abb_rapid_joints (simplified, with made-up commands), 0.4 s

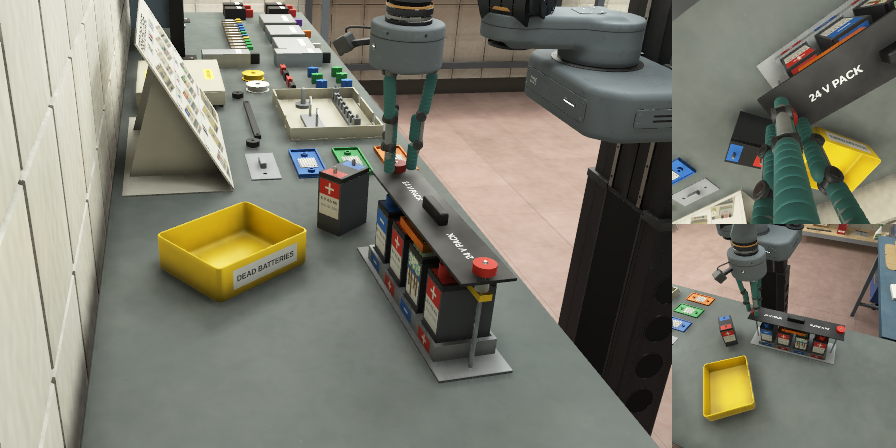R joints 6 -45 22 118 -12 47 -165, 462 184 154, 0 0 -100, -22 98 0, 25. Torso joints 852. Camera 778 1178 561, -20 -87 -45, -98 21 4
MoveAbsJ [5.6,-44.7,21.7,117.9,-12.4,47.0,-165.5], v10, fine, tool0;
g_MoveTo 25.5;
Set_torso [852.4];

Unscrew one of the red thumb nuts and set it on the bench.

MoveAbsJ [4.8,-43.6,21.7,118.2,-12.3,46.7,-157.4], v20, fine, tool0;
g_MoveTo 41.0;
